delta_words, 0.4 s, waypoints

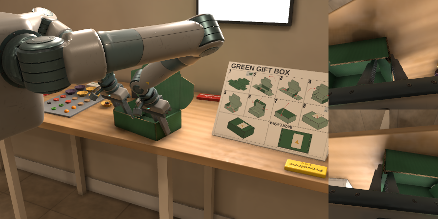R -13 610 1301, 29 89 34, -76 0 65, 9. L -175 608 1443, 29 90 33, -76 0 65, 39. Base. Camera 633, -1 37 93, 100 3 0

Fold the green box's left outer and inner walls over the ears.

R away 1 tipaway 0 close 3 L left 9 up 1 away 8 tipaway 1 close 22 B500500500
